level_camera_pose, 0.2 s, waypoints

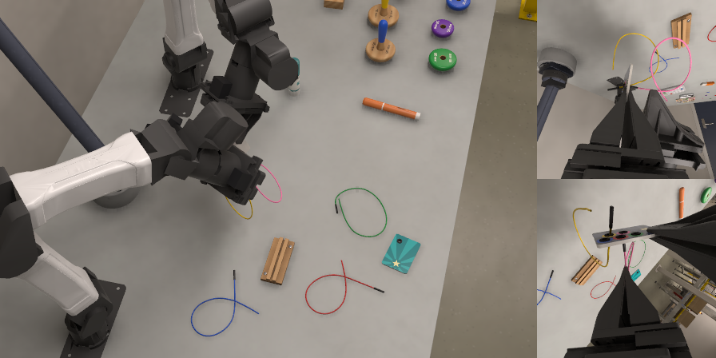R -89 1102 787, 53 79 30, 50 -58 65, 0. L -93 1091 847, -36 82 -44, 61 -15 -78, 2. Camera 1278, -3 82 57, 100 4 0
R478775447553579530550442565000 L477773462464582456561485422002

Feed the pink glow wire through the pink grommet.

R477776448553579530550442565000 L477773462464582456561485422000
